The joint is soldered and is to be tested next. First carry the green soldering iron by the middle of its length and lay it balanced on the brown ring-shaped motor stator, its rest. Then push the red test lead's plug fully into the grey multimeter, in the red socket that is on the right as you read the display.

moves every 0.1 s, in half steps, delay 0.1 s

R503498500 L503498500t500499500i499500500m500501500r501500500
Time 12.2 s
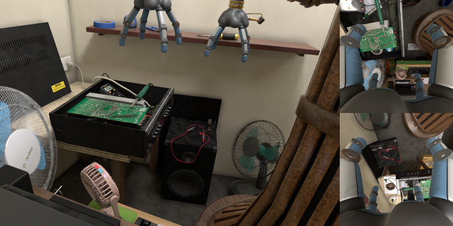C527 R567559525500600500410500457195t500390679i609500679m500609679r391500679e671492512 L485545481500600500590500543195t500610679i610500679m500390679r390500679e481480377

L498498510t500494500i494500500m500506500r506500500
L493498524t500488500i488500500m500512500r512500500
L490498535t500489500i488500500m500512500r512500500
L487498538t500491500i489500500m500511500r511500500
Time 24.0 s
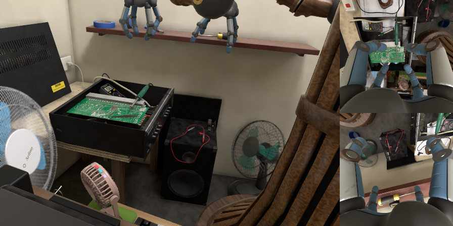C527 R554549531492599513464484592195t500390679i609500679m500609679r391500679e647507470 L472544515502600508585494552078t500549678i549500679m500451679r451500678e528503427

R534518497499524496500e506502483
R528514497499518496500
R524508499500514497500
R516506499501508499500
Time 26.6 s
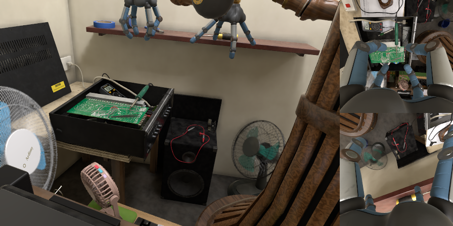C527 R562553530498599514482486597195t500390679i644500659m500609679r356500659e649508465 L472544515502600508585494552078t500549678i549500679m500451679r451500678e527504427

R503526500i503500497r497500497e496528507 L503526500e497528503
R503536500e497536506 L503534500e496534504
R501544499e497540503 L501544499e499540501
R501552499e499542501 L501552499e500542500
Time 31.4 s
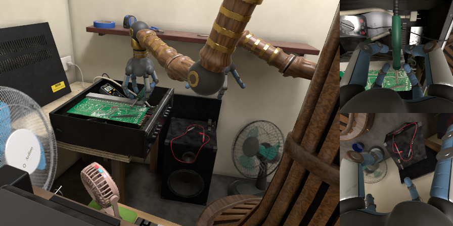C527 R562605531498599514482486597087t500440679i642500661m500546679r358500661e649560466 L472612514502600507585495552064t500542678i541500679m500459679r457500678e530557424

Rt500513499m500487499 Lt500496501i495500500m500505500r504500501
Rt500513499m500486499 Lt500496500i495500500m500505500r504500500
Rt500513500m500487500 Lt500494500i495500500m500505500r506500500
Rt500511500m500490500 Lt500494500i495500500m500505500r506500500
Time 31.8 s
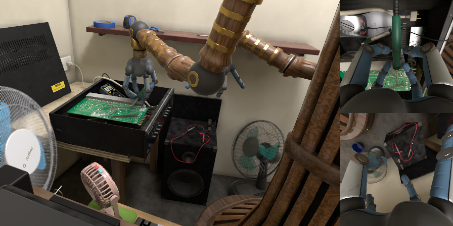C527 R562605531498599514482486597055t500456679i642500661m500531679r358500661e649560466 L472612514502600507585495552054t500538679i535500679m500465679r461500679e530557424

Rt500511500m500495500 Lt500495500i495500500m500505500r505500500
Rt500512500m500496499 Lt500495500i495500500m500505500r506500500
Rt500512500m500498500 Lt500494500i495500500m500505500r506500500
Rt500502498i503500497m500493497 Li495500500m500501500r501500500
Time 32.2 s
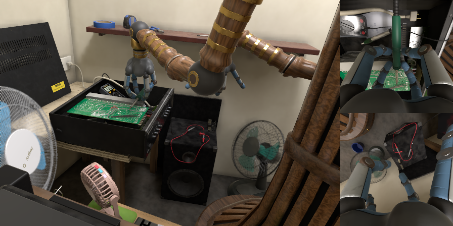C527 R562605531498599514482486597033t500471679i642500661m500524679r358500661e649560466 L472612514502600507585495552042t500531679i530500679m500469679r467500680e530557424

Rt500499500i504500496m500499500 Lt500494500i494500500
Rt500501500m500499500 Lt500496498i494500497m499508497r508499497
Rt500510498i502500498m500491496r498500498 Lt500491495i486501492m499517492r518499492
Rt500517493i498500501m500481489r502500502 Lt500487492i479501488m499525488r525499488
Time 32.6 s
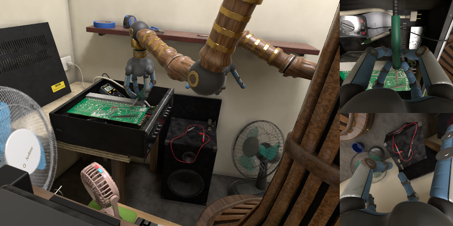C527 R562605531498599514482486597028t500474679i642500661m500521678r358500661e649560466 L472612514502600507585495552037t500527679i527499679m501470679r469501679e530557424

Rt500501501i505500496m500503501r496500496 Lt500486492m499523488
Rt500496503r495500496 Li482503490m497521489
Ri510500491r495500495 Li483505491m495520489r519495490
Ri505500496 Li483506491
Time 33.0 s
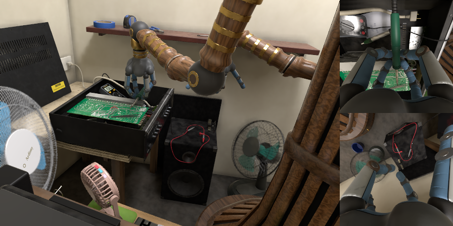C527 R562605531498599514482486597021t500479678i642500661m500519677r356500659e649560466 L472612514502600507585495552032t500525678i524497677m503474678r473503678e530557424

Ri503500497 Lr519493491
Rr499500499
L503484500i483507491m494520490
L503464500
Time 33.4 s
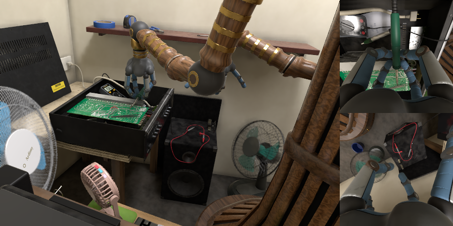C527 R562605531498599514482486597025t500477679i646500658m500522679r355500658e649560466 L472612514502600507585495552032t500525678i524497677m503474678r473503678e530557424

L501444507501504501500i483508491m493520489r519492490
L500428517501512504500
L500440528503520506500
L500466540506528506500i483509491m492520489r519491490
